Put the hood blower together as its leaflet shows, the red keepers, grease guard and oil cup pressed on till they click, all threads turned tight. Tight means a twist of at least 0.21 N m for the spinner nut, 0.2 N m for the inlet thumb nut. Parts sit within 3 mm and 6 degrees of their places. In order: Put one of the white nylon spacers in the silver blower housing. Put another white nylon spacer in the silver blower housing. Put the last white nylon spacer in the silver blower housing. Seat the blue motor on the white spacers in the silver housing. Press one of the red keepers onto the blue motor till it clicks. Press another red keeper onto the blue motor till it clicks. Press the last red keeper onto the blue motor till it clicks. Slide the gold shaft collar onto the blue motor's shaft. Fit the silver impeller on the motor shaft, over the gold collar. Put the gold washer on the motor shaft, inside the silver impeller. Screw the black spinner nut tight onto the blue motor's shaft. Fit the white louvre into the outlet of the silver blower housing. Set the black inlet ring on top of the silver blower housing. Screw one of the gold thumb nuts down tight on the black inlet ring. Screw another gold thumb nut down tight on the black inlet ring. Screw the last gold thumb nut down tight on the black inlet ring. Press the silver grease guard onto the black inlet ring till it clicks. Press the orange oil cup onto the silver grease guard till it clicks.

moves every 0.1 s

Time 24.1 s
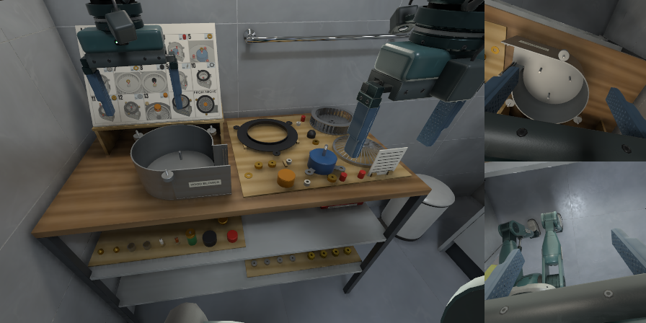C539 R550543313500600500597500523110e612493270 L454544342500600499403500477110e412501282 E487539

hold
R500497500 L500497500
R500490500e500491500 L500490500e500491500
R500483500e500482500 L500483500e500482500
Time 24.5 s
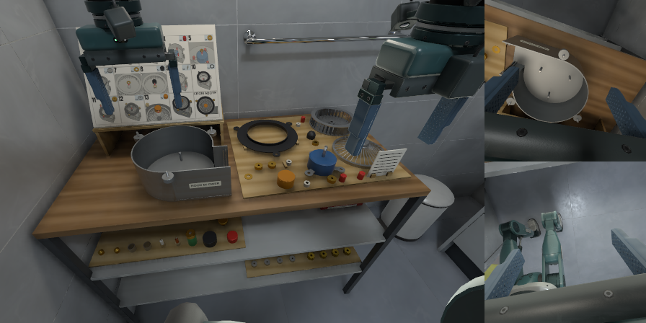C540 R550542313500600500597500523110e612494270 L454543342500600499403500478110e412502282 E487539

R500481500e500479500 L500480500e499479500
R500484500e501483500 L500484500e499483500
R500490500e501490500 L500491500e500489500
Le500497500
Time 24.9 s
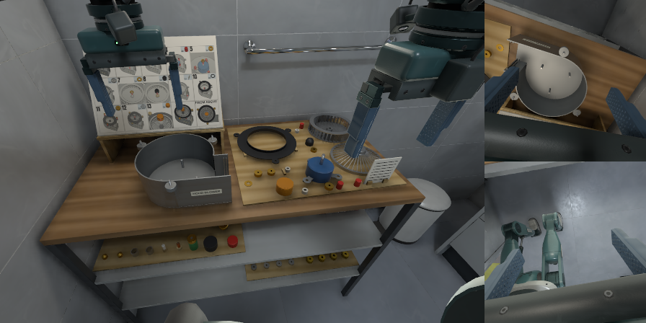C539 R550543313500600500597500523110e612493270 L454544342500600499403500478110e412501282 E487539

hold
hold
L500499500
R500500500
L499508495498502500500
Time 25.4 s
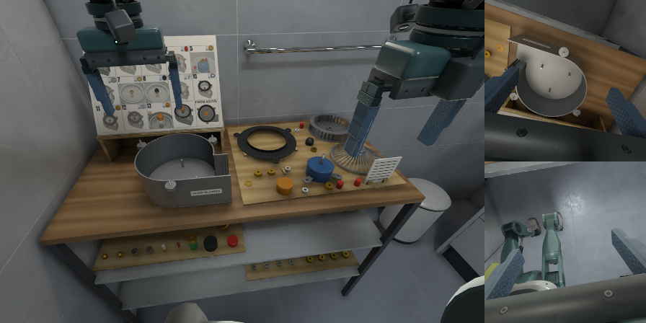C539 R550543313500600500597500523110e612493270 L454544342500600499403500477110e412501282 E487539

L497521488495506501500
L496530483493508502500
L496532482492508502497
L496531481491508502500
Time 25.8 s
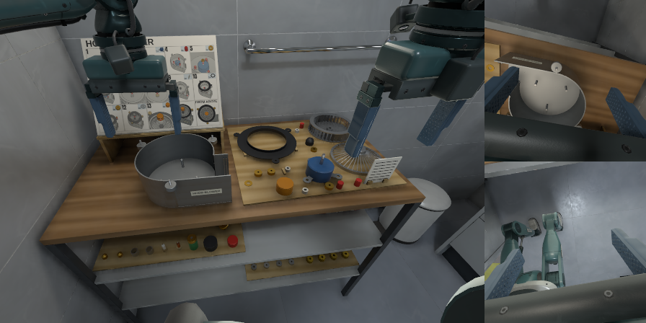C539 R550543313500600500597500523110e612493270 L453555336498599490401496488107e408505282 E487539

L495531481491509502500
L495532481492509502500e493511502
L495531481492508502500e494511502
L494534476491510502500e492514501
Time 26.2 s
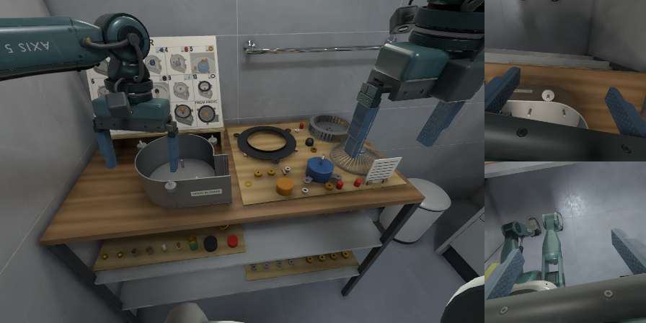C539 R550543313500600500597500523110e612493270 L451569327493597478400493502107e405511283 E487539

L492539469490513502496e490517500
L491541465489515501500e489519500
L490541463489515501497e490519500
L489540462490515502500e490518499
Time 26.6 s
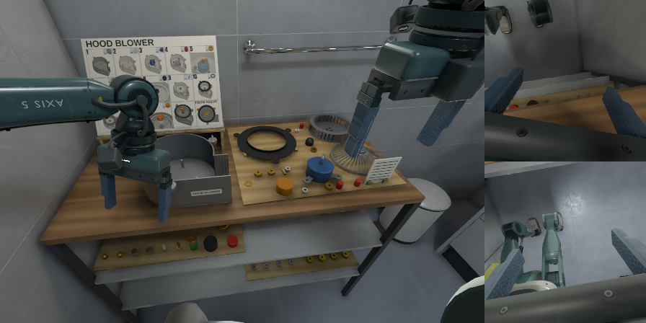C539 R550543313500600500597500523110e612493270 L447586312484593465403493524100e400519283 E487539

L488539462490516501497e490518498
L487538462491516501500
L486537462492516501496
L484538463493517501500
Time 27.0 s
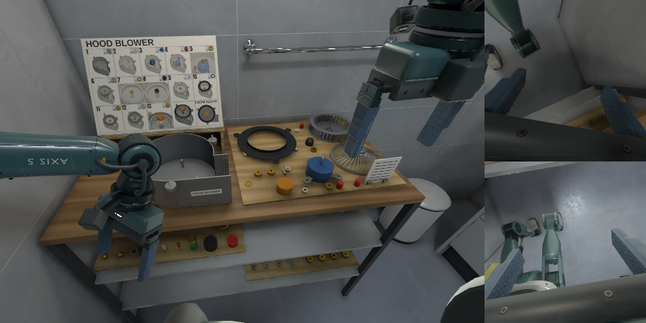C539 R550543313500600500597500523110e612493270 L441603295473587459412496548093e396527282 E487539

L482539465494517501494
L480542472497516502500
L477545480500515503495e499519500
L474546491503511505500e501518502
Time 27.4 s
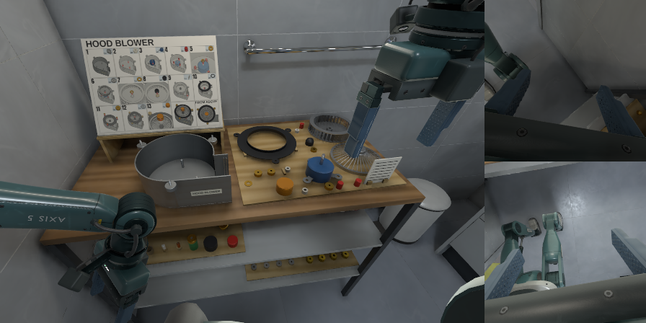C539 R550543313500600500597500523110e612493270 L432622283461584462427496568082e393536281 E487539

Re499500500 L472546502506507506495e500522500
L469545509508502507500e496528495
L466543513508499508495e493534490
L464542513508496508500e494530490
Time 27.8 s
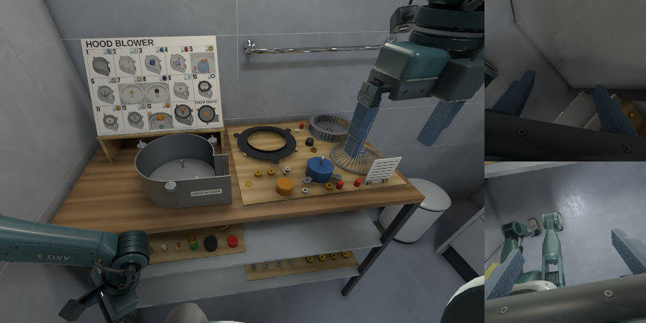C539 R550543313500600500597500523110e612493270 L419642285451582472431482570072e392548279 E487539

L463541512507493508496e498527492
L463540508506491507500e498527490
L464541502505490506496e498529488
L466542495504489505500e499529487
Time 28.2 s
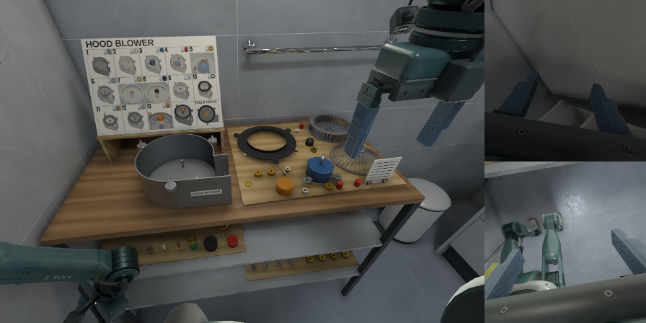C539 R550543313500600500597500523110e612493270 L403660289445579473426469559064e391561275 E487539

L468543488503487504500e501529487
L478531488502490502500
L491514494
hold
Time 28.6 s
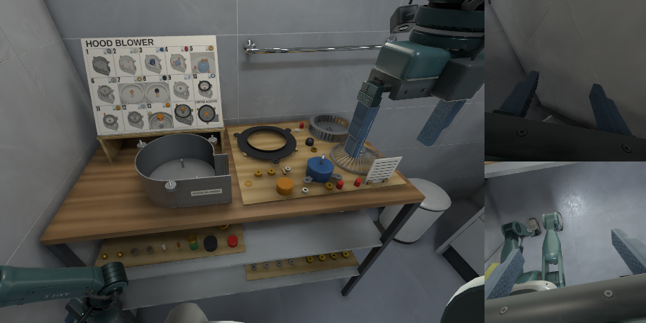C539 R550543313500600500597500523110e612493270 L394673285446578467420465548064e392569271 E487539

hold
L499503498500499500496
L493519487500493499500
L488535474500487498496
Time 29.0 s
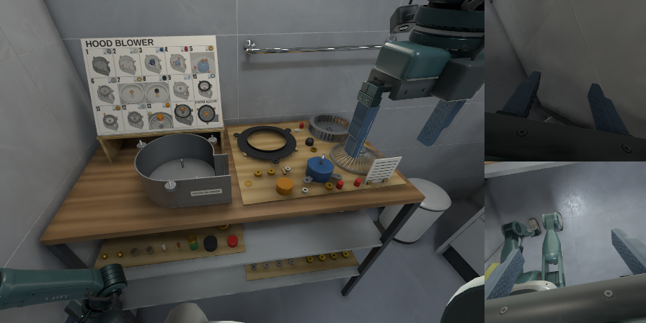C539 R550543313500600500597500523110e612493270 L393675284447578466419465546060e392571270 E487539

L489542466500485497500
L494542463500484496497
L501539459501483495500
L506537457501483495500
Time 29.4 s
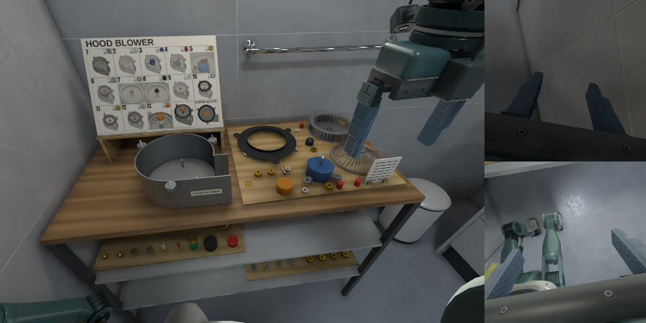C539 R550543313500600500597500523110e612493270 L390695266463580454407470522055e394583262 E487539

L509534456501484495500
L512533455501484495496
L514531455501483495500
L516529455501482495500
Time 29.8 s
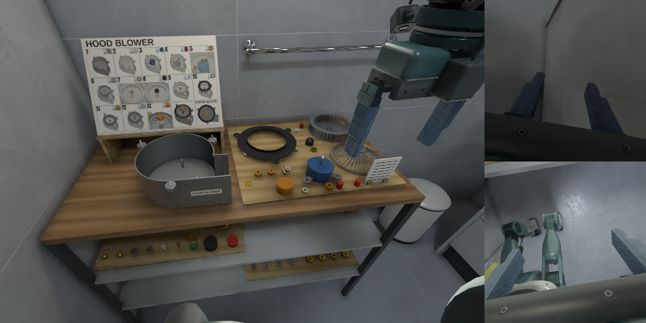C539 R550543313500600500597500523110e612493270 L395709247482583447403477497051e396593252 E487539

L518526454502482495500
L519524454502482496496
L519522454502482497500
L520520454502482498500
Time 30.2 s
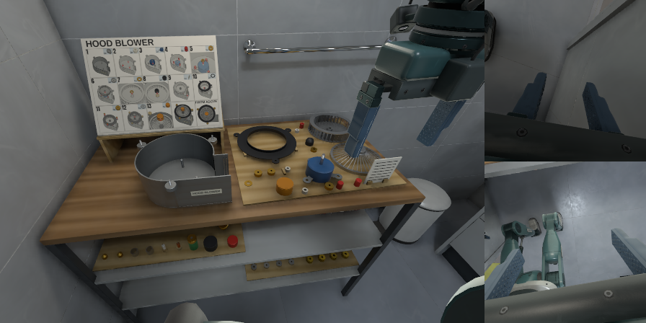C539 R550543313500600500597500523110e612493270 L404720227501585447406483470047e399600240 E487539

L518517452502482500500
L517514452502482501497
L516512453502482502500
L516511453502481502500
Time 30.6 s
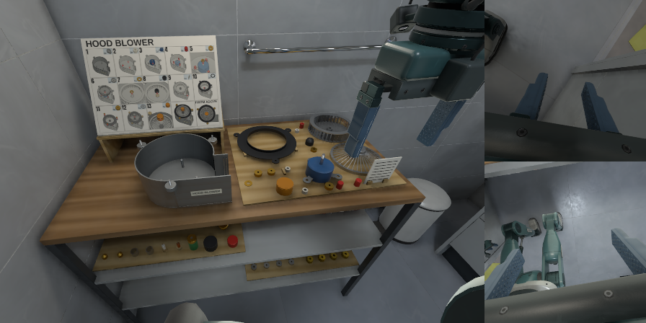C539 R550543313500600500597500523110e612493270 L411727206514586451418483445044e402604226 E487539

L513509457501483503500
L510506460501486503500
L507502466501488504500
L504500468500489505497
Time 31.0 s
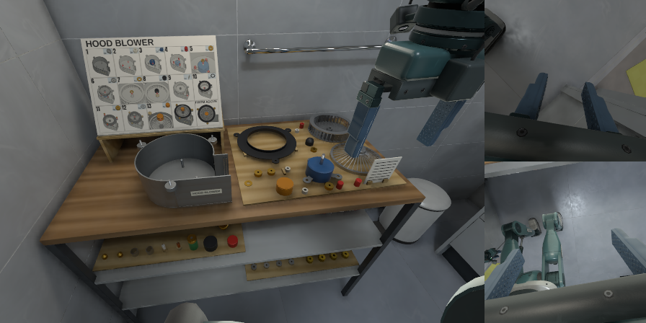C539 R550543313500600500597500523110e612493270 L416729188520588457434480428044e404606215 E487539

L504500470500490505500
L504500469500490505500
L504499470500490504500
L504499470500490504500
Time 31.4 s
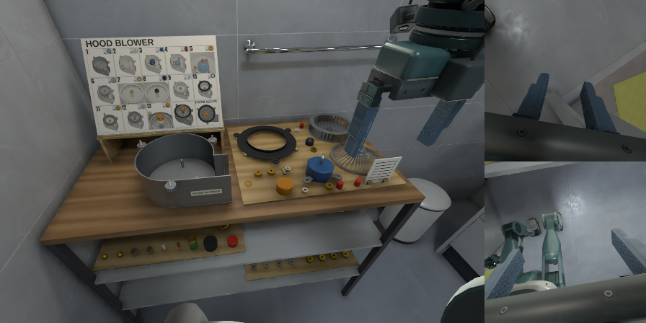C539 R550543313500600500597500523110e612493270 L418729176521589459446475419041e406605207 E487539

L504499469500490505500
L504499471499491505500
L502500482499495503500
hold
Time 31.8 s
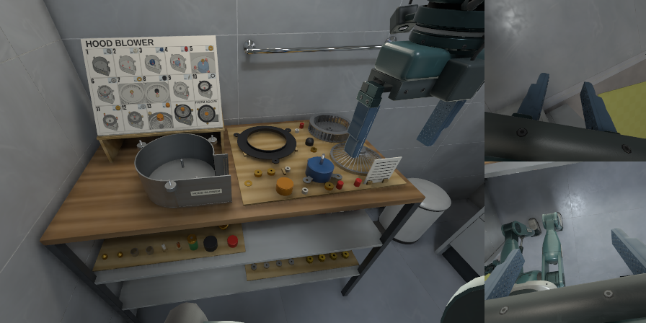C539 R550543313500600500597500523110e612493270 L419729164520590461460471413041e409606200 E487539

hold
L500500500
hold
R501500500
R502500501500502500500
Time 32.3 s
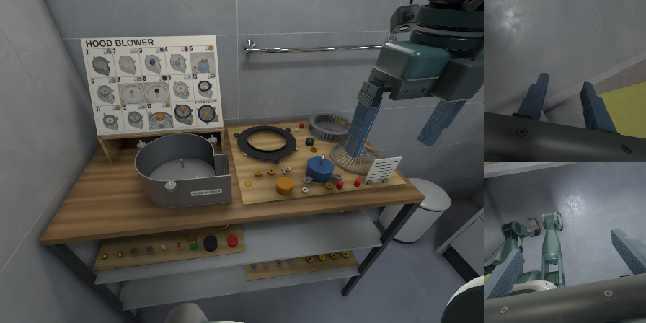C539 R551543313500600500597500522110e612493270 L419729164520590461460471413041e410606200 E487539

R505499501500504501500
R507499502501505501500
R509499502501506501500e505502492
R511498502501508501500e505502490
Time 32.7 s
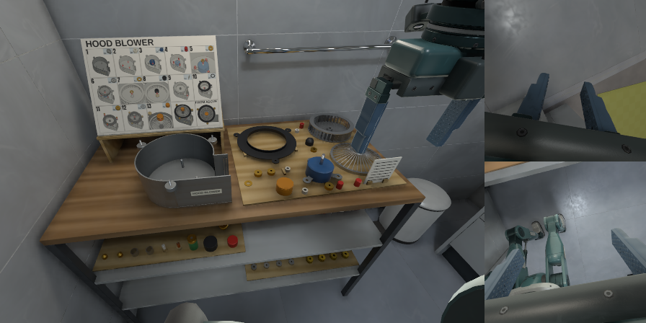C539 R554543313499600501599501514110e614495268 L419729164520590461460471413041e410606200 E487539

R513498502501510502500e507505489
R515499503501512502500e508507489
R517499503501513502500e509509489
R518500502501514503500e510511488
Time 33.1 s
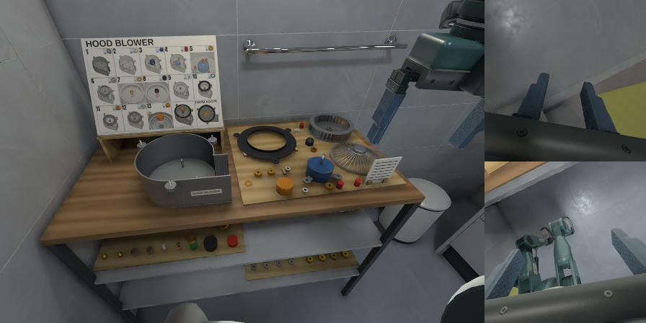C539 R561542315496600503600505495110e617498263 L419729164520590461460471413041e410606200 E487539

R519501502500515504500e511513487
R519502502500515504500e510514488
R519503502500516505500e510516488
R518505501499517505500e511518489
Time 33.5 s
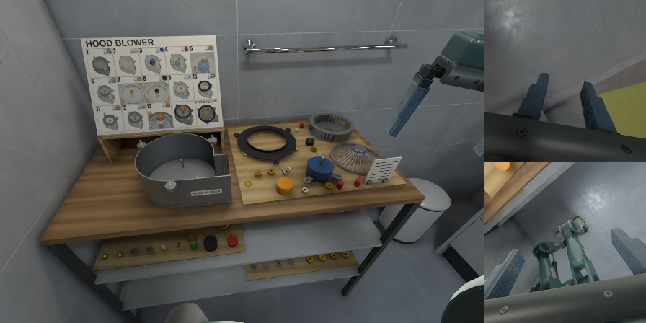C539 R569543315489599505595512471110e622504258 L419729164520590461460471413041e410606200 E487539

R517507501498516506500e510520492
R516509502498516506500e510523493
R514510502497516506500e509523495
R512511502496516506500e507523499
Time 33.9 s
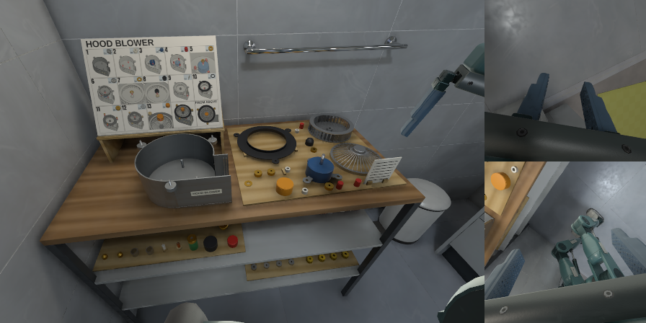C539 R576547316480598505584519449110e627515255 L419729164520590461460471413041e410606200 E487539

R509512503496515506500e506523501
R505513503495514506500e505524504
R502514504494513505500e504523507
R500514506494512504500e503523510
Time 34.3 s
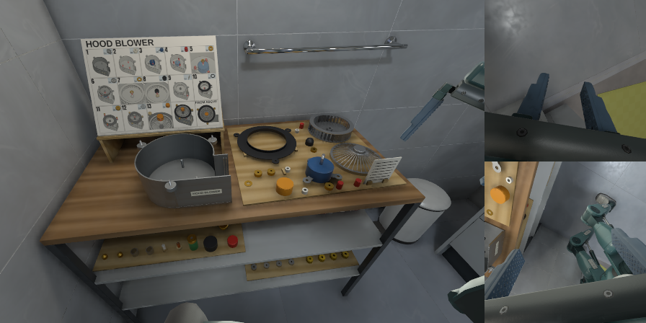C539 R577552318473596502571521433110e629525256 L419729164520590461460471413041e410606200 E487539

R497514507494511504500e501522514
R494513507494509503500e501520514
R492511508494509501500e499516517
R490510508494508500500e498512519
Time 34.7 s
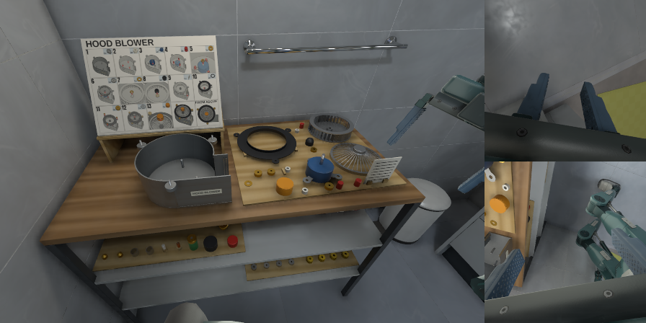C539 R575558321469595497557516420110e629533262 L419729164520590461460471413041e410606200 E487539

R489509509494508499500
R489507509495508497500
R489505509496507496500e494503521 Le501500500
R489503509496506495500e492498520
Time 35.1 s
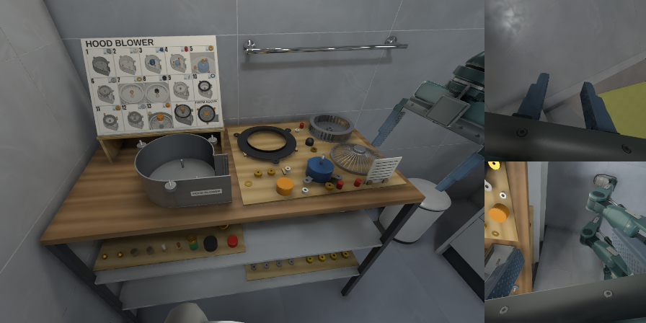C539 R571561324472596494550509414110e627537271 L419729164520590461460471413041e410606200 E487539

R489502510497508493500e491495521
R490501510497508492500e492492519 Le498500500
R493499508498507492500e492489516
R495496508499507491500e492488515
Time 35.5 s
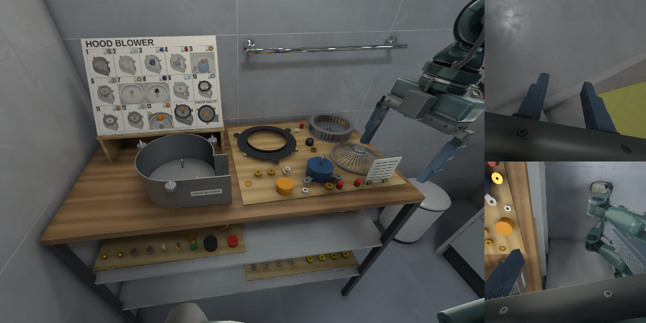C539 R566561329484598492539499408110e623533280 L419729164520590461460471413041e410606200 E487539

R497496508500508491500e492487513
R499496507501508491500e493487510
R501494506501508490500e493484508
R502493506502508490500e493483507
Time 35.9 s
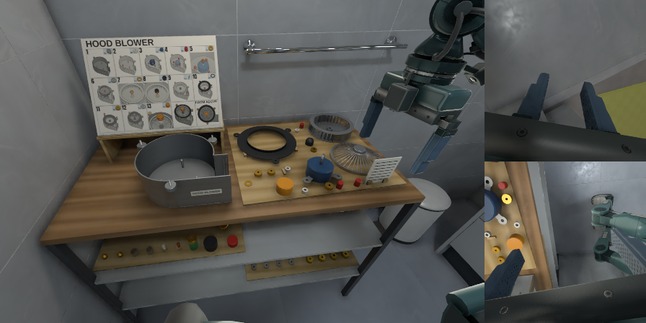C539 R566559332498600495527495404110e620527285 L419729164520590461460471413041e410606200 E487539

R503492506502508491500e494484505
R505492506502507492500e494484504
R506492505503507492500e495485502
R505493504503507493500e496487501
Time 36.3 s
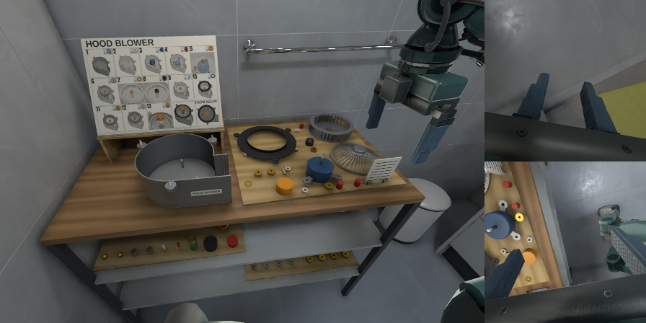C539 R568555334510600498515497401110e617520287 L419729164520590461460471413041e410606200 E487539

R505493503502506494500e496488501
R505493503502506494500e497490500
R505494502502505495500e497491499
R504495502502504496500e498493499
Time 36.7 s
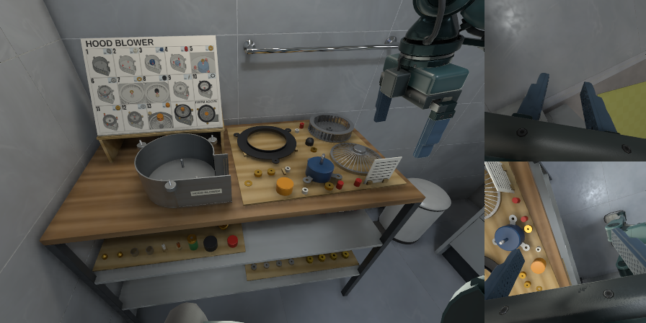C539 R571552335517598500507499400110e616515287 L419729163520590461460471413041e410606200 E487539

R503496501502503497500e499494499
R503498501501502498500
hold
R500500500
hold
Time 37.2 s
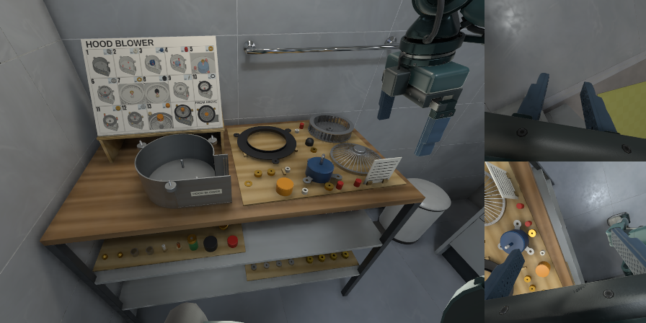C539 R571552336520598501504500400110e615514286 L419729164520590461460471413041e410606200 E487539

hold
hold
B504499506
B514496520
B525493536
